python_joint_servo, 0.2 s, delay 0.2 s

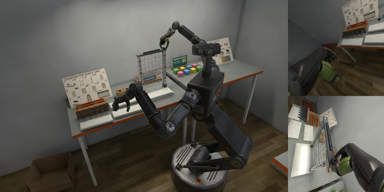R joints 126 44 -87 60 103 -90 -4, 551 -300 1193, 0 0 -100, 90 43 0, 15, tips 16 27 124, 15 70 125, 6 45 71, -10 42 62, -22 41 55. L joints 116 97 -79 111 80 -87 26, 378 503 1050, 9 2 -100, -96 -27 -9, 56, tips 15 -11 124, 21 -82 125, 4 -83 125, -13 -82 122, -27 -85 109. Torso joints 310. Base. Camera -404 1220 1798, 54 -65 -53, -80 -60 -7
right.servo_j([2.192, 0.762, -1.514, 1.051, 1.801, -1.563, -0.072])
right.gripper.move(0.015)
right.move_thumb(0.016, 0.027, 0.124)
right.move_index(0.015, 0.070, 0.125)
right.move_middle(0.006, 0.045, 0.071)
right.move_ring(-0.010, 0.042, 0.062)
right.move_little(-0.022, 0.041, 0.055)
left.servo_j([2.020, 1.688, -1.382, 1.930, 1.399, -1.526, 0.459])
left.gripper.move(0.056)
left.move_thumb(0.015, -0.011, 0.124)
left.move_index(0.021, -0.082, 0.125)
left.move_middle(0.004, -0.083, 0.125)
left.move_ring(-0.013, -0.082, 0.122)
left.move_little(-0.027, -0.085, 0.109)
torso.move(0.310)
base.move(0.000, 0.000, 0.000)

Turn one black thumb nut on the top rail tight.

right.gripper.move(0.003)
right.move_thumb(0.001, 0.037, 0.124)
right.move_index(0.031, 0.060, 0.124)
right.move_ring(-0.010, 0.042, 0.061)
right.move_little(-0.021, 0.041, 0.055)
left.gripper.move(0.057)
left.move_thumb(0.015, -0.010, 0.124)
left.move_index(0.021, -0.083, 0.125)
